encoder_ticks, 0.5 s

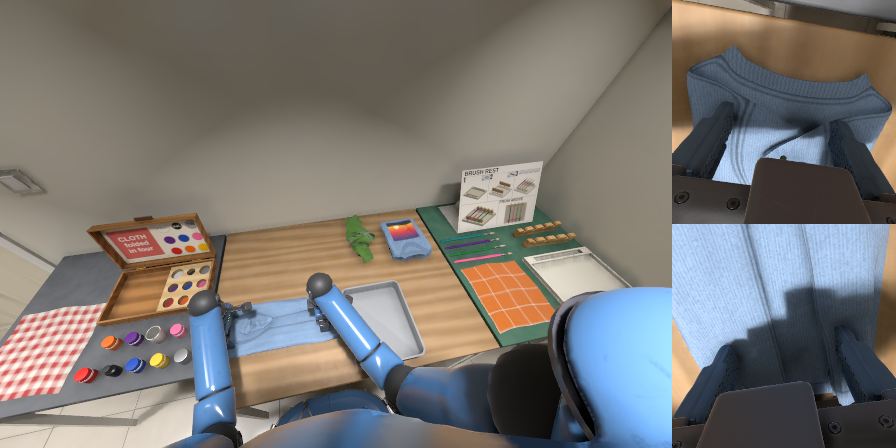R joints -30 5 95 0 -100 -59, 419 -23 22, 0 0 -100, 100 -2 0, 90. L joints 13 -1 101 0 -101 76, 423 295 21, 0 0 -100, 100 -2 0, 90. Torso joints 720. Base. Camera 108 -14 845, 67 -12 -74, -18 -98 0
1712,2109,3125,2051,908,1375,90,2195,2041,3202,2046,899,2910,90,720,0,0,2048

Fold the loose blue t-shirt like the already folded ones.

1712,2110,3119,2051,912,1375,90,2195,2041,3193,2046,908,2910,90,720,0,0,2048
